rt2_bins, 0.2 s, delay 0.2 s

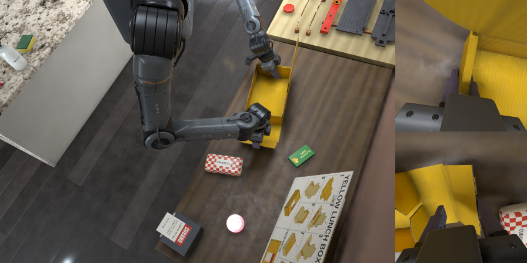R 264 -193 869, 1 6 -100, -26 -96 -6, 60. L 370 150 823, 39 -9 -92, -25 -97 -1, 13. Base. Camera 230 -734 2015, -17 45 -88, 98 3 -17

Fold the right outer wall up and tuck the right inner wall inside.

0 130 137 132 140 124 128 96 128 128 128 128 128 128 229 128 128 128
